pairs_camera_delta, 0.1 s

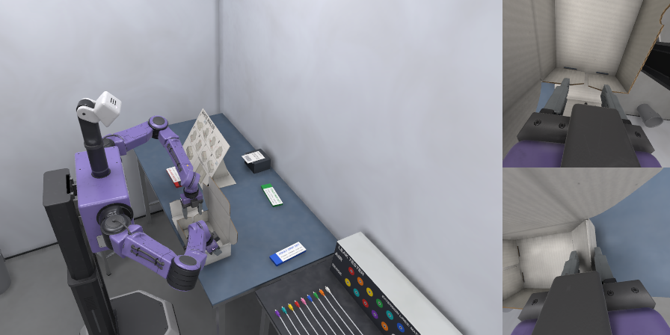R -154 359 1740, 26 50 83, 52 65 -56, 31. L -279 219 1881, -4 79 61, -89 25 -39, 62. Base. Camera 2222, 4 -79 -61

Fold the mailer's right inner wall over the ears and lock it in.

R: position x=+0 y=+21 z=+12 rotation rx=-4.8 ry=+3.5 rz=-0.7 grip=-5 | L: position x=-1 y=+4 z=+3 rotation rx=+0.0 ry=-0.2 rz=+0.1 grip=+1 | base forward=+0 left=+0 turn_left=+0.0
